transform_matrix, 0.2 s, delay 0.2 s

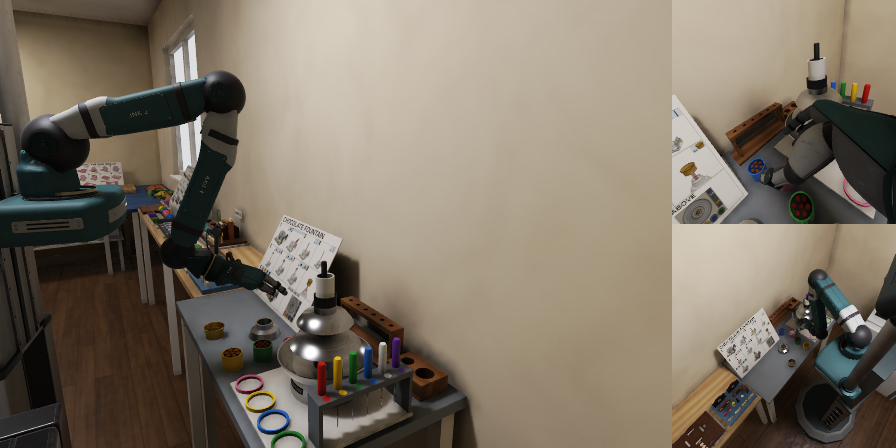R 476 -18 189, 63 46 -62, 59 -80 0, 44, tips 15 6 124, 15 88 126, 6 44 74. Base. Camera 325 -962 564, 31 92 -22, 95 -32 0
matrix: 0.497 0.594 0.633 0.476 0.371 -0.805 0.464 -0.018 0.785 0.004 -0.620 0.189; gripper: 0.044; thumb: 0.015 0.006 0.124; index: 0.015 0.088 0.126; middle: 0.006 0.044 0.074
base: 0.000 0.000 0.000

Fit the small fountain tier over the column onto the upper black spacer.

matrix: 0.405 0.754 0.516 0.473 0.462 -0.656 0.596 0.073 0.789 -0.003 -0.615 0.137; middle: 0.006 0.043 0.074
